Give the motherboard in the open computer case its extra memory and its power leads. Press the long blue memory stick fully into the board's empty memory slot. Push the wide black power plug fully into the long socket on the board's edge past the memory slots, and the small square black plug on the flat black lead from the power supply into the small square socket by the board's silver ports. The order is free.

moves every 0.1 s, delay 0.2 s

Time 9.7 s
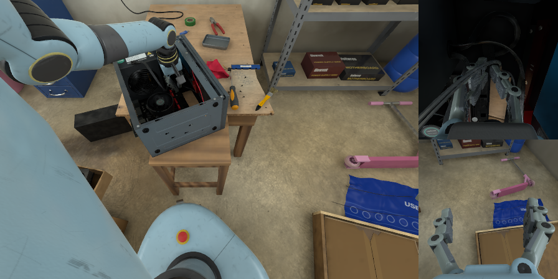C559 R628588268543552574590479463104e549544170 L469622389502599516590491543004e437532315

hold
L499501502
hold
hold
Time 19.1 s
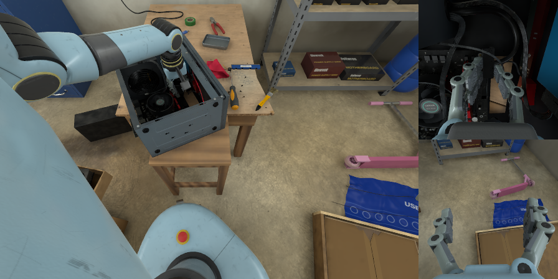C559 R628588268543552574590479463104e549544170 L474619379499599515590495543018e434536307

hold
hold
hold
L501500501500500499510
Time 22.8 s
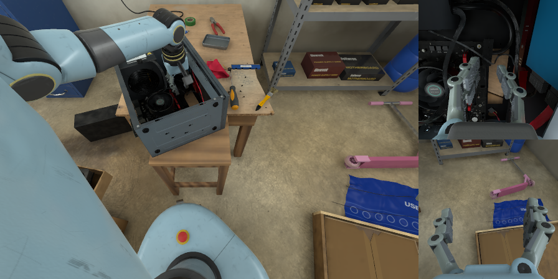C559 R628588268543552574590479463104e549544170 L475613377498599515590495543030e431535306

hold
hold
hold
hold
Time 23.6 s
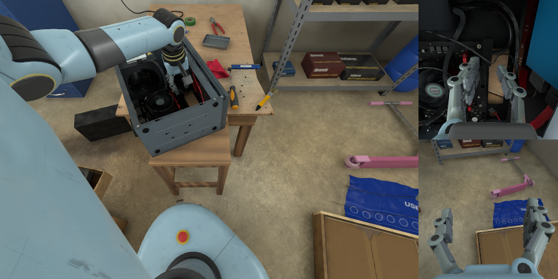C559 R628588268543552574590479463104e549544170 L475613377499599515593496535035e431535306

L500499502503529501500
L500499502503529501503
L500499502503529501500
L499499502503530501503
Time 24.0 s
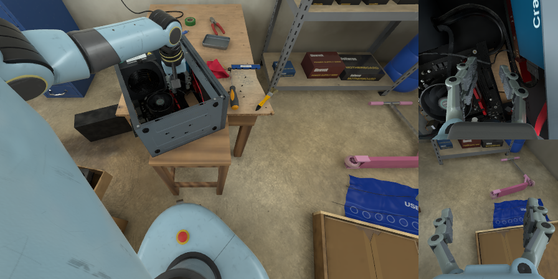C559 R628588268543552574590479463104e549544170 L475613378503598518600496501039e428535305

L499499502503530501500
L499500502503529501505
L499502503503529501500
L499503505502529500508
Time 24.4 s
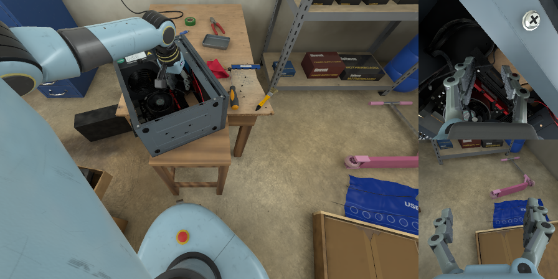C559 R628588268543552574590479463104e549544170 L475613379511597520589499455049e424533306

L500504507501529500500
L501506508501529500508
L501508507501529500500
L500509507501526500500
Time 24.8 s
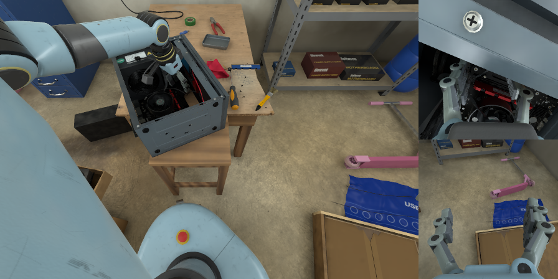C559 R628588268543552574590479463104e549544170 L475614381518597516567500425059e425532309

L499510505500516500500
L500509501500506501500
L500505500
hold
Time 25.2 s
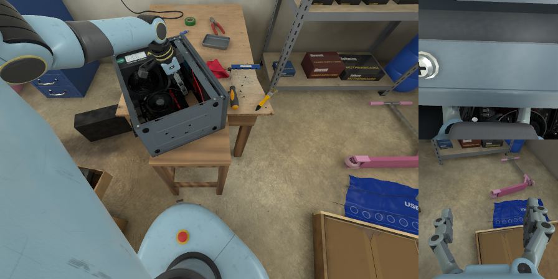C559 R628588268543552574590479463104e549544170 L475619383522597510541500409063e429532312

hold
hold
hold
L501503499500501499500
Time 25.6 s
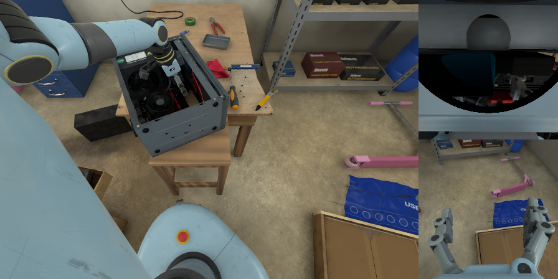C559 R628588268543552574590479463104e549544170 L475619383521597511541501409063e430532312

L503505499499501498500
L503506499
L501505500
L500505500
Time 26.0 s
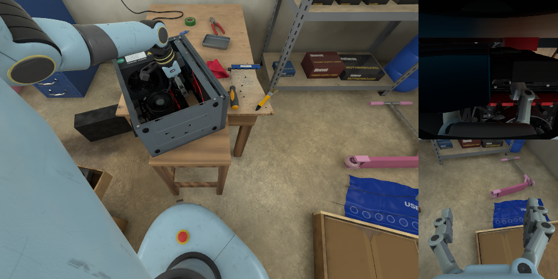C559 R628588268543552574590479463104e549544170 L476622383523597510540499409063e431532313

L500504500
hold
L499501500
hold
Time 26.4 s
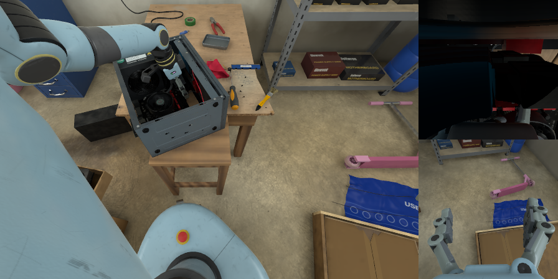C559 R628588268543552574590479463104e549544170 L476623383523597509540499409063e433532313

L500500500
hold
hold
hold
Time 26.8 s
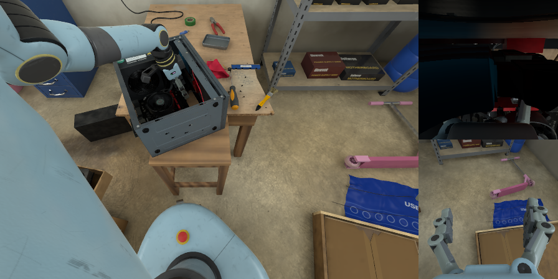C559 R628588268543552574590479463104e549544170 L476623383523597510540499409063e433532313

L500499500500500500486
hold
hold
hold
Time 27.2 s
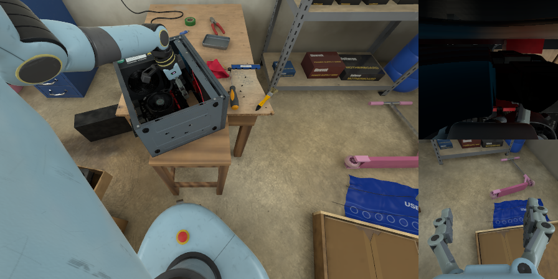C559 R628588268543552574590479463104e549544170 L476623383523597510540499409055e433532313

L500500499
hold
L500500499500500500497
hold
hold
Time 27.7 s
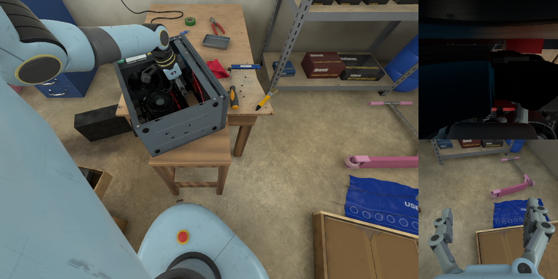C559 R628588268543552574590479463104e549544170 L476623383523597510541500409051e433532313

hold
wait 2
L500498500500500499500
L501495500501500499500
L504491498502499498500
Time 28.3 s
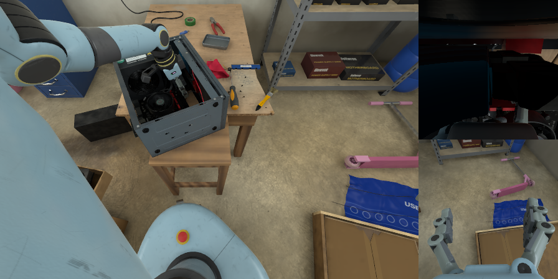C559 R628588268543552574590479463104e549544170 L476623383523597510541499409051e432532313

L506490495502498497500
L510492489502498496500
L512496485502498496500
L512499482501498497500
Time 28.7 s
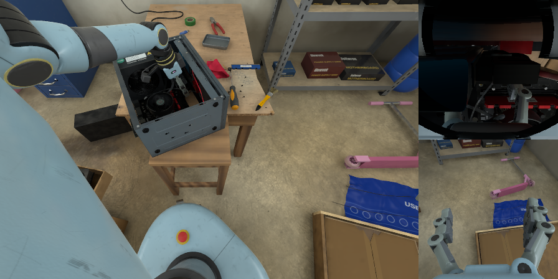C559 R628588268543552574590479463104e549544170 L478620382526596513542500409051e428533309

L510500484500499498500
L508500487
L505500491
L503500495
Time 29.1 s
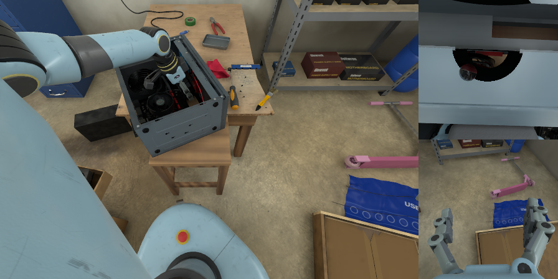C559 R628588268543552574590479463104e549544170 L482619375529595515544500410051e426535304

hold
L501500499
hold
hold
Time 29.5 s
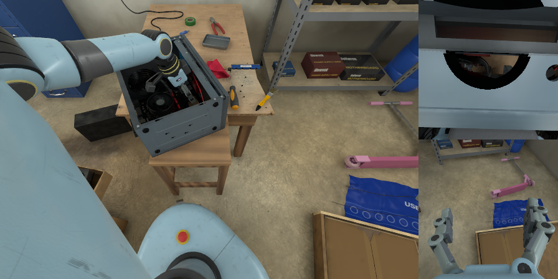C559 R628588268543552574590479463104e549544170 L483620373529595514544500410051e426535303

hold
hold
hold
hold
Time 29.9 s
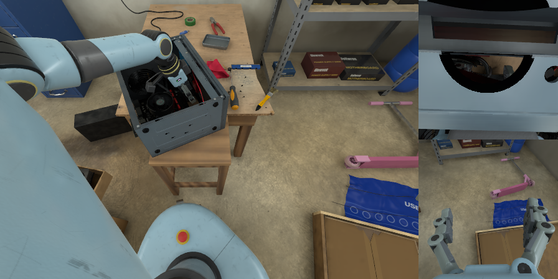C559 R628588268543552574590479463104e549544170 L483620373529595514544500410051e426535303

hold
hold
hold
hold
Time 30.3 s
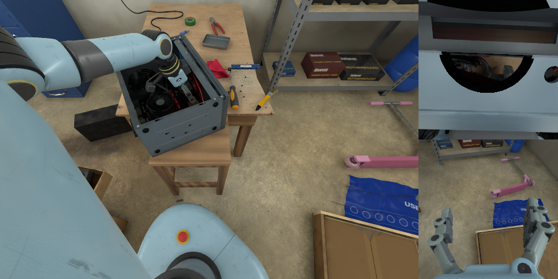C559 R628588268543552574590479463104e549544170 L483620373529595514544500410051e426535303

hold
hold
hold
hold
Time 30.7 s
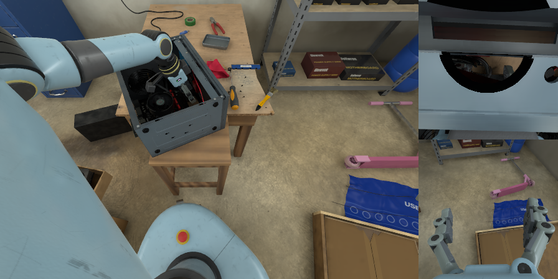C559 R628588268543552574590479463104e549544170 L483620373529595514544500410051e426535303

hold
hold
hold
hold
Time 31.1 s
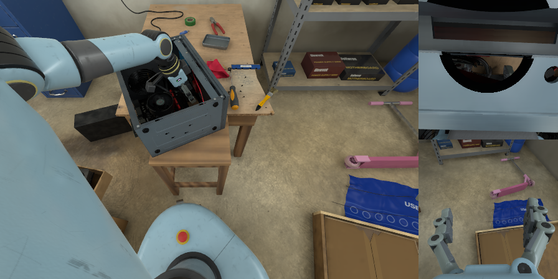C559 R628588268543552574590479463104e549544170 L483620373529595514544500410051e426535303

hold
hold
L500502500
L500504500499499499500
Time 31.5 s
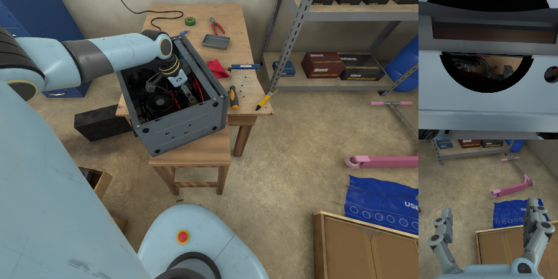C559 R628588268543552574590479463104e549544170 L483620373529595514544500410051e426535303

L500504500
L499503499
L498501498
L497501498
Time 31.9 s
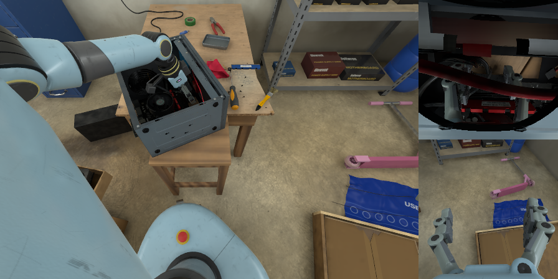C559 R628588268543552574590479463104e549544170 L483621373530595514545499411051e427535304

L498500499
hold
hold
hold
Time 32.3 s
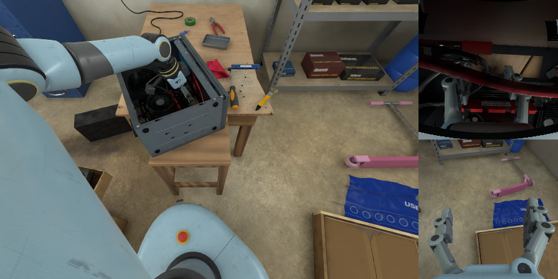C559 R628588268543552574590479463104e549544170 L482621373530594514545499411051e426535303

hold
hold
hold
L499499499
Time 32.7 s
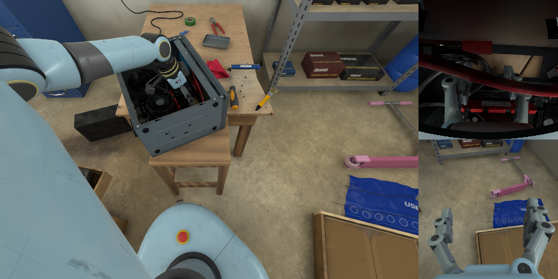C559 R628588268543552574590479463104e549544170 L482621373530594514545499411051e426535303

L498499499
L498499499
L498499498
L498498498
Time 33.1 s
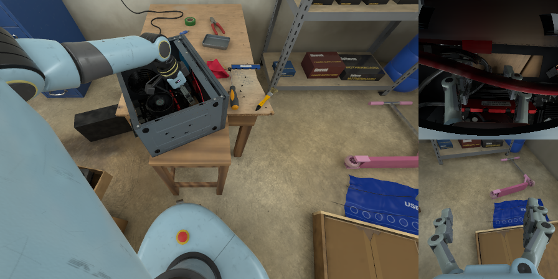C559 R628588268543552574590479463104e549544170 L482621373530594514545499411051e426535303

hold
L497498499
hold
hold
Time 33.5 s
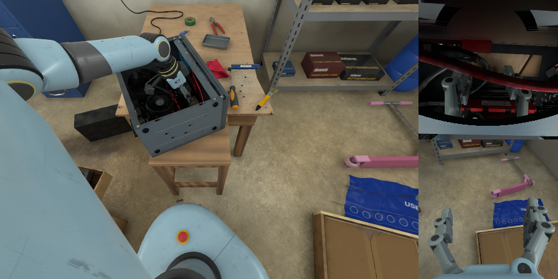C559 R628588268543552574590479463104e549544170 L482621373530594514545499411051e426535303

hold
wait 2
L497498499
hold
L497497498
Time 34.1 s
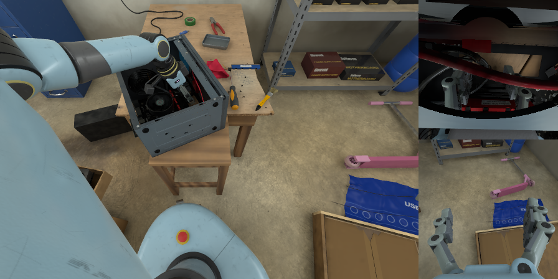C559 R628588268542552574590479463104e549544170 L482621373530594514545499411051e425535303

L496497498
hold
L496498498
L496498498
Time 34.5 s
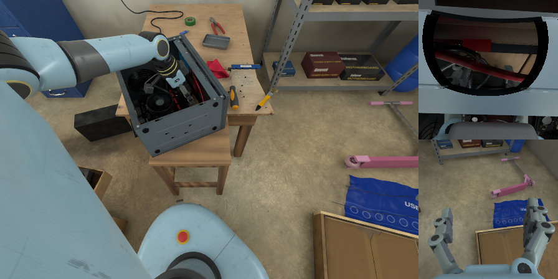C559 R628588268543552574590479463104e549544170 L482620373530594514545499411051e425534303

hold
R500500500 L500499500
L500499500500500500500
hold
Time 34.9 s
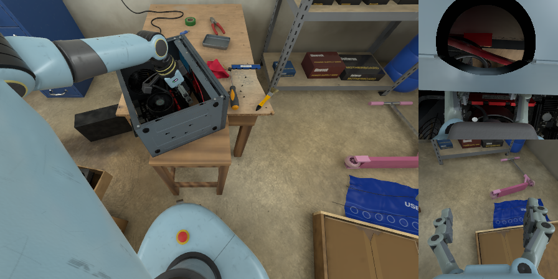C559 R628588268543552574590479463104e549544170 L481619372529595514545499411051e424534303

L500499499
hold
hold
hold
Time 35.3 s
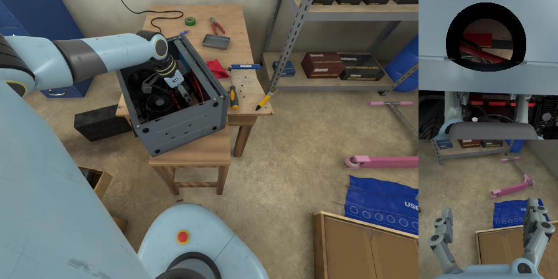C559 R628588268543552574590479463104e549544170 L480619372529595514545499411051e423534303

L502500500
L504500501
L506501502
L506502502
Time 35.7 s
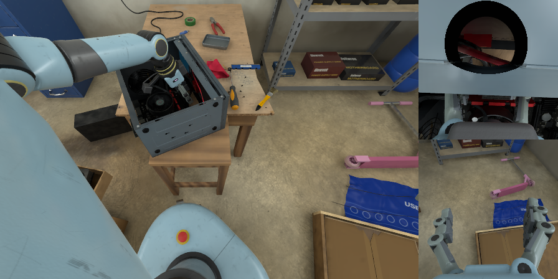C559 R628588268543552574590479463104e549544170 L481620372529595514546499411051e424534303

L503503500
L500504499
L498502498
L498500498
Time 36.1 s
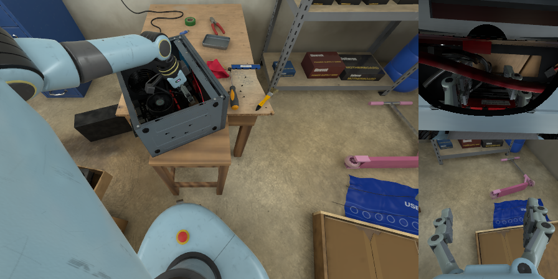C559 R628588268543552574590479463104e549544170 L482621373529595514546499411051e426535303

L497500498
L496500497
hold
R500499499
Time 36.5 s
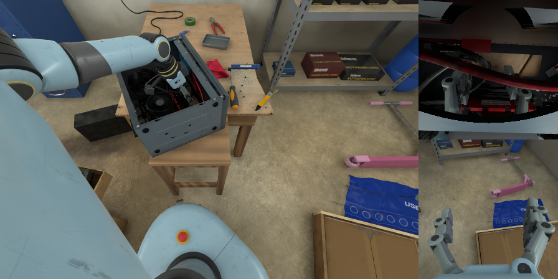C559 R628588268543552574590479463104e549544170 L482621373530594515545499411051e425535303

hold
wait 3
L495500497
hold
hold
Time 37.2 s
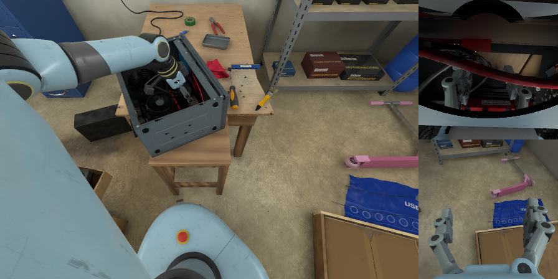C559 R628588268542552574590479463104e549544170 L482621373530594515545499411051e425535303

L494499497
L494499496
L494499496
hold
L495499498
hold
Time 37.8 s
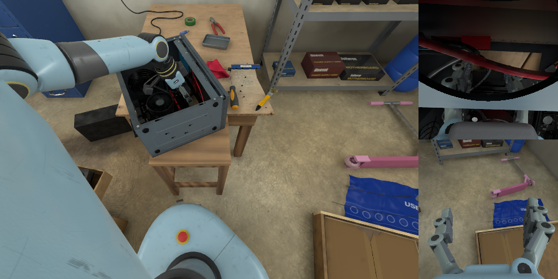C559 R628588268542552574590479463104e549544170 L481620372530594515545499411051e424534303

hold
hold
hold
L496500498
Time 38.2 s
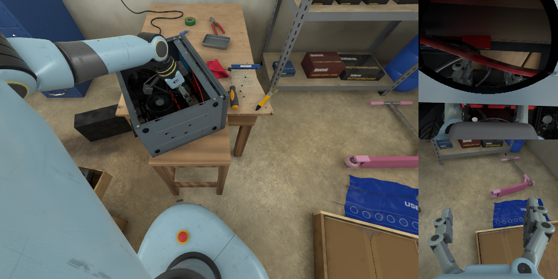C559 R628588268543552574590479463104e549544170 L481620372530594514545499411051e424534303

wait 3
L495499497
L495498497
hold
L495499497
R500500500 L495499497
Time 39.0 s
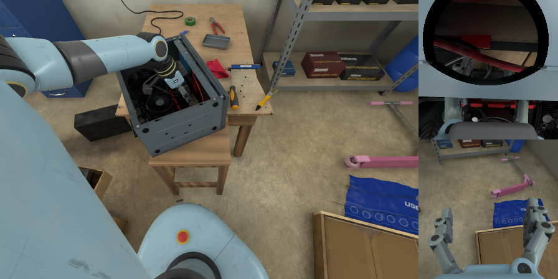C559 R628588268543552574590479463104e549544170 L481620372530594515545499411051e423534302

L495499497
L495500497
L494500497
L494500497
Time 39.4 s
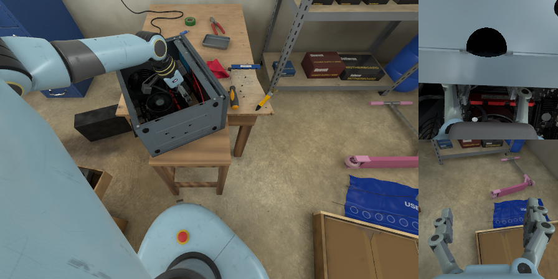C559 R628588268543552574590479463104e549544170 L480619372530594515545499411051e422534302

hold
L495501498
hold
hold
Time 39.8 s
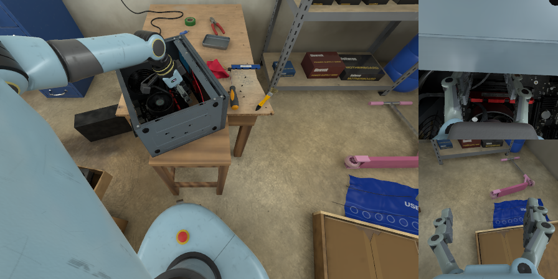C559 R628588268543552574590479463104e549544170 L480619372530594515545499411051e421533302

hold
hold
hold
hold
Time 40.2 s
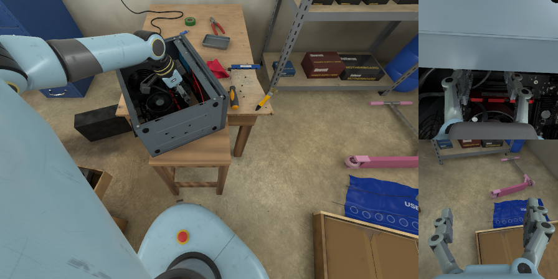C559 R628588268543552574590479463104e549544170 L480619371530594514545499411051e421533302

L495502497
hold
L494502497
L494502497
hold
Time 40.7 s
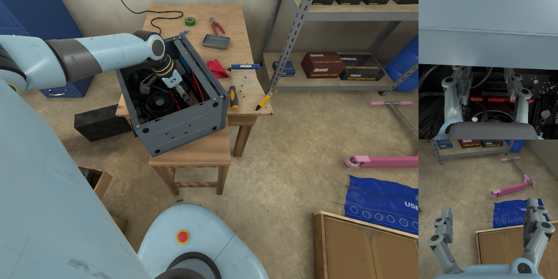C559 R628588268543552574590479463104e549544170 L479618371531594515545499411051e421533302

L493502497
hold
hold
L496502498
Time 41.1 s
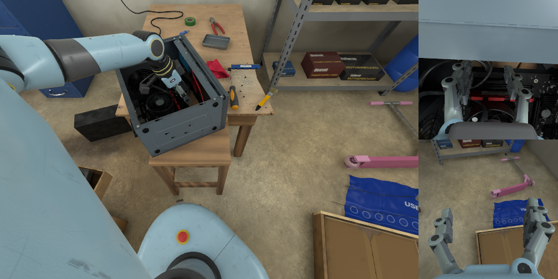C559 R628588268542552574590479463104e549544170 L478618371530594514545499411051e420533302

hold
hold
hold
L496502498500500501492
hold
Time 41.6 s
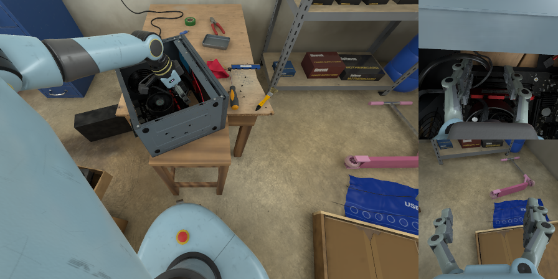C559 R628588268543552574590479463104e549544170 L478618371530594515545499411051e420533302

hold
L496502498499500502500
L496502498499500502504
hold
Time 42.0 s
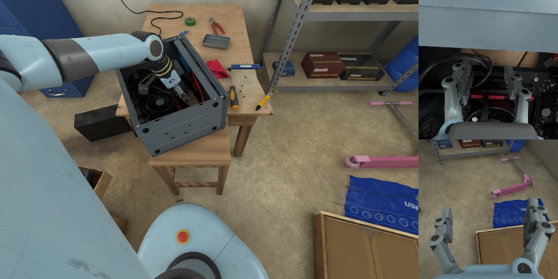C559 R628588268543552574590479463104e549544170 L478618371530594515545499411050e420533302

L497501498
L499500499
L501499500
L503499501
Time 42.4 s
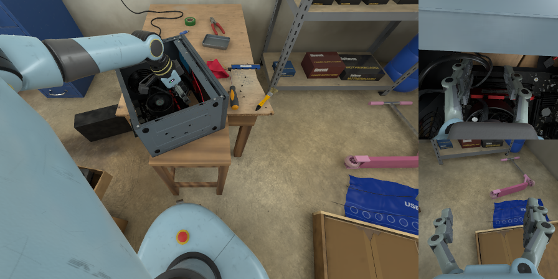C559 R628588268543552574590479463104e549544170 L478618371530594514545499411050e420533302

L504500502
L504501502
R500500500 L503502501
L502504500
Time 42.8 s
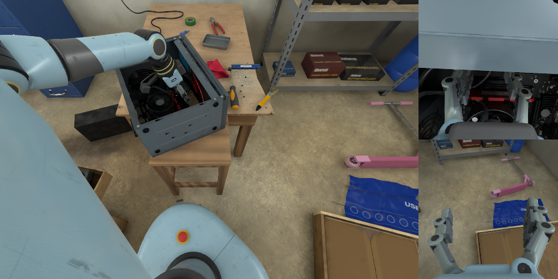C559 R628588268543552574590479463104e549544170 L480619372529595514545499411050e422534303

L500504500
L499503499
L499501499
hold
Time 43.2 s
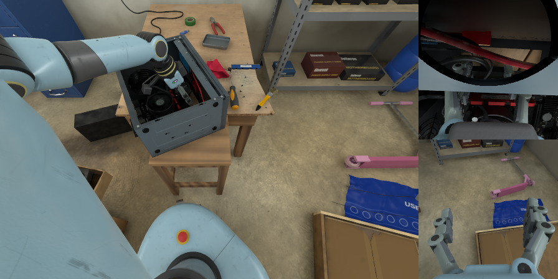C559 R628588268543552574590479463104e549544170 L480620372529595514545499411050e423534302

hold
hold
L499500499
L498500499
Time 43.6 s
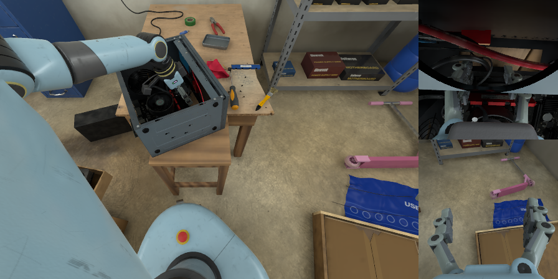C559 R628588268543552574590479463104e549544170 L480620371529595514545499411050e423534302

L497499498
L496499498
L495499497
R500499499 L494499497
L494499497
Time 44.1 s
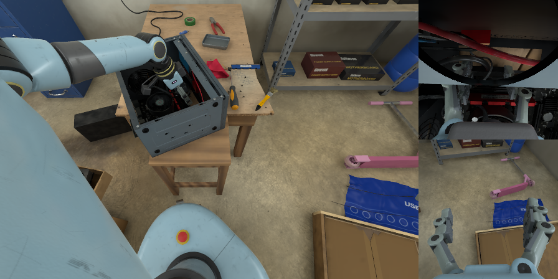C559 R628588268543552574590479463104e549544170 L480620371530594514545499411050e422534302

L493498497
L493498496
L493499496
L493499496
